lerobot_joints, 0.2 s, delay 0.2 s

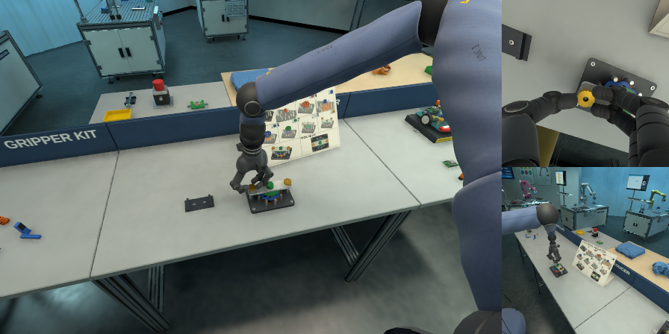R joints 106 31 -125 111 -60 3 -122, 705 -157 79, 1 1 -100, 31 -95 -1, 19, tips 0 -23 158, 15 19 160, -15 19 161. Torso joints 793. Base. Head -13 44. Camera 138 -25 752, 70 -16 -70, -23 -97 0
{"j1.pos": 105.5, "j2.pos": 31.3, "j3.pos": -125.5, "j4.pos": 110.5, "j5.pos": -59.6, "j6.pos": 2.7, "j7.pos": -122.1, "grip.pos": 13, "thumb_x.pos": 0.0, "thumb_y.pos": -22.5, "thumb_z.pos": 158.3, "index_x.pos": 15.2, "index_y.pos": 18.7, "index_z.pos": 160.3, "middle_x.pos": -15.2, "middle_y.pos": 19.4, "middle_z.pos": 160.9, "t1.pos": 793.3, "forward.pos": 0.0, "left.pos": 0.0, "turn_left.pos": 0.0, "pan.pos": -13.1, "tilt.pos": 44.1}

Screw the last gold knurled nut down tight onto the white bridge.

{"j1.pos": 102.2, "j2.pos": 32.9, "j3.pos": -120.5, "j4.pos": 110.5, "j5.pos": -63.9, "j6.pos": 0.6, "j7.pos": -76.2, "grip.pos": 3, "thumb_x.pos": 0.0, "thumb_y.pos": -15.8, "thumb_z.pos": 155.5, "index_x.pos": 15.2, "index_y.pos": 14.1, "index_z.pos": 157.9, "middle_x.pos": -15.2, "middle_y.pos": 12.8, "middle_z.pos": 157.5, "t1.pos": 794.6, "forward.pos": 0.0, "left.pos": 0.1, "turn_left.pos": 0.0, "pan.pos": -13.1, "tilt.pos": 44.1}
